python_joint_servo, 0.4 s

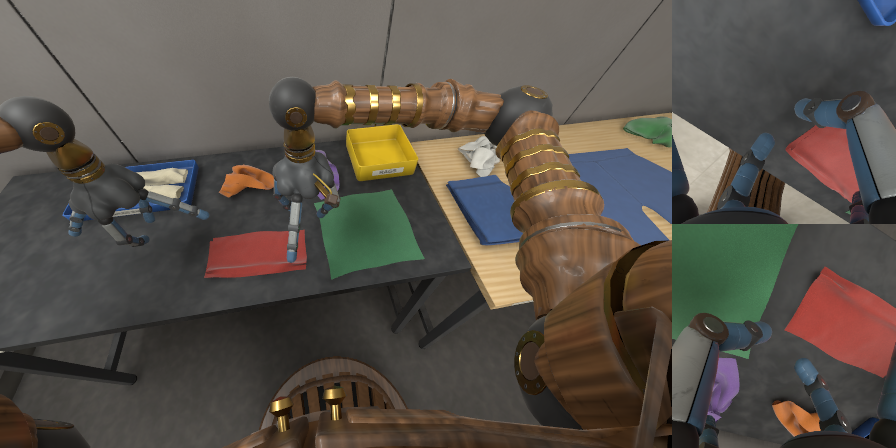R joints 30 87 -85 120 90 -96 20, 531 -12 134, 0 0 -100, 34 94 0, 44, tips 0 -32 179, 146 0 157, 0 32 178, -146 0 158. L joints 74 109 -100 123 -79 71 45, 550 387 129, 0 0 -100, 100 0 0, 40, tips 0 30 179, 146 0 157, 0 -30 179, -146 0 158. Torso joints 268. Base. Head -10 54. Camera 108 -10 652, 58 -10 -81, -17 -99 0
right.servo_j([0.516, 1.511, -1.475, 2.103, 1.562, -1.678, 0.356])
right.gripper.move(0.044)
right.move_thumb(0.000, -0.032, 0.179)
right.move_index(0.146, 0.000, 0.157)
right.move_middle(0.000, 0.032, 0.178)
right.move_ring(-0.146, 0.000, 0.158)
left.servo_j([1.289, 1.909, -1.745, 2.141, -1.374, 1.242, 0.789])
left.gripper.move(0.040)
left.move_thumb(0.000, 0.030, 0.179)
left.move_index(0.146, 0.000, 0.157)
left.move_middle(0.000, -0.030, 0.179)
left.move_ring(-0.146, 0.000, 0.158)
torso.move(0.268)
base.move(0.000, 0.000, 0.000)
head.move(-0.172, 0.942)

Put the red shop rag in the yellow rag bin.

right.servo_j([0.441, 1.497, -1.494, 2.074, 1.532, -1.672, 0.348])
right.gripper.move(0.045)
right.move_thumb(0.000, -0.031, 0.179)
right.move_index(0.146, 0.000, 0.158)
right.move_middle(0.000, 0.032, 0.179)
left.move_ring(-0.146, 0.000, 0.157)
